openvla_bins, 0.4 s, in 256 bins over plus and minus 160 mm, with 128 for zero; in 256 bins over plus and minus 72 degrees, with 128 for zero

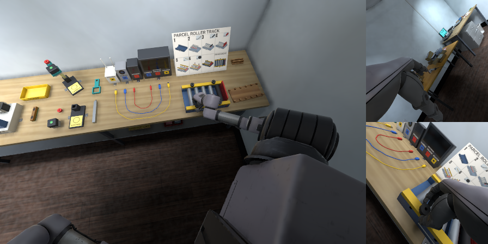R 97 -115 961, 2 38 93, -47 -81 34, 33, tips 15 23 124, 23 71 125, 5 71 125, -11 40 66, -27 38 59. L -487 558 451, 4 75 66, 36 -62 69, 96, tips 15 12 123, 26 -105 124, 5 -106 125, -16 -106 122, -40 -102 103. Base. Head -60 68. Camera 924, 0 -38 -93

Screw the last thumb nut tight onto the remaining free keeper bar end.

129 129 128 127 103 68 87 128 128 128 128 128 128 128 128 128 128 128 128 128 128 128 128 128 128 128 128 128 255 128 128 128 128 128 128 128 128 128 128 128 128 128 128 128 128 128 128 128 128
